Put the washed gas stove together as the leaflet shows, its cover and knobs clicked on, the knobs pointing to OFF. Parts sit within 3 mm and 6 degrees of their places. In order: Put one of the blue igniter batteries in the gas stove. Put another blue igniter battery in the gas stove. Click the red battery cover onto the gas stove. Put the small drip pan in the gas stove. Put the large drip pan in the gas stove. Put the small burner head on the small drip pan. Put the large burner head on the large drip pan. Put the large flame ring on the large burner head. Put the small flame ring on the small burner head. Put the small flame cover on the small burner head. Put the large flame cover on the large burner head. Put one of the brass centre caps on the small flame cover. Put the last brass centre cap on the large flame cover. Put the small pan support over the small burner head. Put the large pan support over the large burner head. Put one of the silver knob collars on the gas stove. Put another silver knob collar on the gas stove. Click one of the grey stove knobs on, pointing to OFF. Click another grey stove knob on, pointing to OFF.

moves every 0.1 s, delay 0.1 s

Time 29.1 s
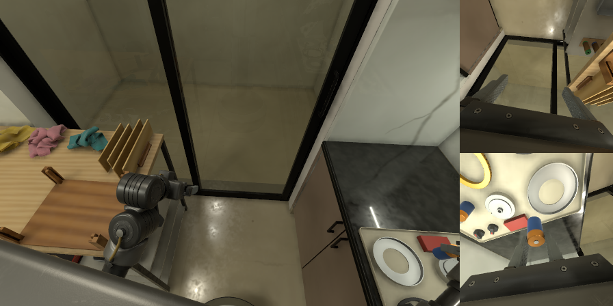C550 R648653295512589545403502522032e586642240 L460646341514581557403500524110e426645251

R434494511
R435494511503500501500
R435494511504500500500
R435494512506500499500
R437493511507500498500
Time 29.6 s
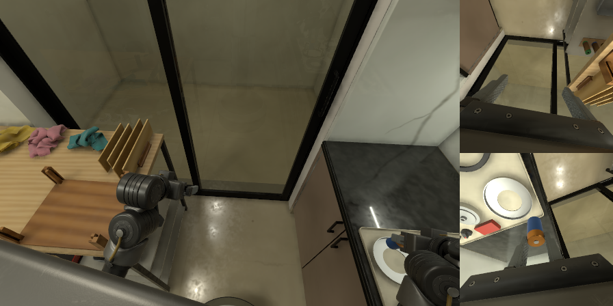C550 R618651300512586549403501524032e574646228 L460646341514581557403500524110e426645251

R443494510
R451495508502500500500
R462496507501500501500
R470497506502500501500
R482498504
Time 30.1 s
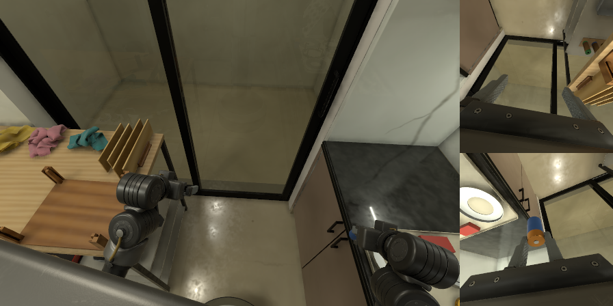C550 R592648305514583554403501524032e572646212 L460646341514581557403500524110e426645252

hold
hold
hold
hold
B500500497
